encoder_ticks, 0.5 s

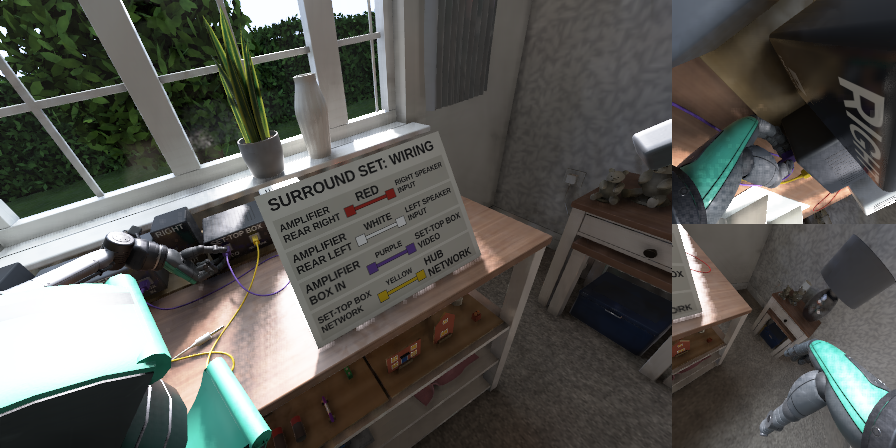R joints 72 17 -42 112 29 -114 51, 535 -40 198, 0 1 -100, 100 0 0, 96, tips 15 -12 123, 21 106 124, 4 106 125, -13 107 122, -28 104 102. L joints 110 128 -111 78 -43 56 -83, 285 710 57, 97 -20 -14, 13 -7 99, 8, tips 15 -38 123, 24 -61 126, 8 -60 125, -10 -41 58, -21 -41 53. Torso joints 162. Base. Head 46 25. Camera 168 66 460, 52 65 -55, 70 -70 -17
2864,2238,1569,3317,2378,750,2625,96,15,-12,123,21,106,124,4,106,125,-13,107,122,-28,104,102,3295,3499,780,2932,1555,2683,1099,8,15,-38,123,24,-61,126,8,-60,125,-10,-41,58,-21,-41,53,162,0,0,2048,2571,2329

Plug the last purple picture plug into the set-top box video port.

2864,2237,1568,3315,2377,751,2625,96,15,-12,123,21,106,124,4,106,125,-13,107,122,-28,104,102,3301,3482,781,2905,1560,2690,1095,0,19,-72,104,20,-39,116,6,-43,116,-10,-42,56,-21,-41,52,162,0,0,2048,2571,2330
